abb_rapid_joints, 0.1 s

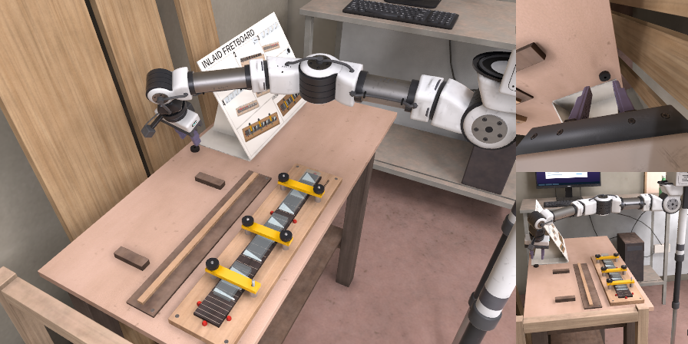R joints -4 93 -102 34 -102 96 -52, 926 160 68, 11 -42 -90, 99 2 11, 39. Torso joints 622. Base. Camera 175 887 753, 46 -64 -62, -82 -57 -2
MoveAbsJ [-4.1,92.7,-102.1,34.3,-101.9,95.5,-52.2], vmax, fine, tool0;
g_MoveTo 38.6;
Set_torso [621.6];
Set_base [0.0,0.0,0.0];

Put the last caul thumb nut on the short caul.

MoveAbsJ [-6.7,90.6,-104.3,28.4,-103.3,92.9,-67.9], vmax, fine, tool0;
